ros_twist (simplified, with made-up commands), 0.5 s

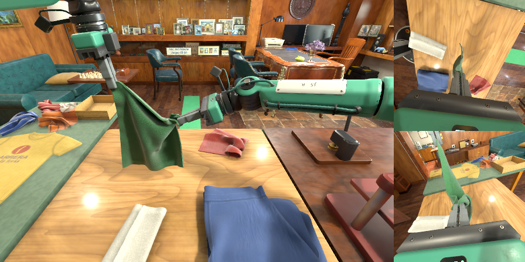R 628 44 1063, 7 91 -41, 100 -9 -3, 4. L 613 221 1180, 4 -10 -99, 100 1 4, 3. Base. Head 0 32. Camera 145 0 1325, 85 0 -53, 0 -100 0

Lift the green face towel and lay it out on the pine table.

right_twist: {linear: {x: 0.000, y: 0.000, z: 0.000}, angular: {x: 0.00, y: 0.00, z: 0.00}}
right_gripper: {position: 0.000}
left_twist: {linear: {x: 0.000, y: 0.000, z: 0.000}, angular: {x: 0.00, y: 0.00, z: 0.00}}
left_gripper: {position: 0.000}
cmd_vel: {linear: {x: 0.000, y: 0.000}, angular: {z: 0.000}}
head: {pan: 0.00, tilt: 0.00}
